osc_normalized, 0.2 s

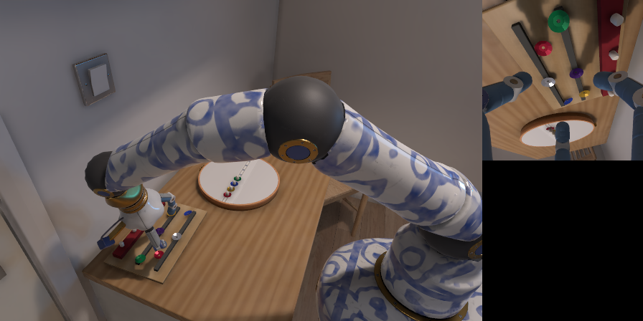R 601 120 86, 11 -39 -92, 77 -55 33, 75, tips 0 -45 146, 39 23 147, -40 23 147. Base. Camera 204 462 626, 38 -72 -58, -88 -48 3

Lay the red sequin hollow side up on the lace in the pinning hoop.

[0.017, -0.022, -0.009, -0.044, -0.166, -0.153, -0.05, 0.000, 0.000, 0.000, 0.000, 0.000, 0.000, 0.000, 0.000, 0.000, 0.000, 0.000, 0.000]
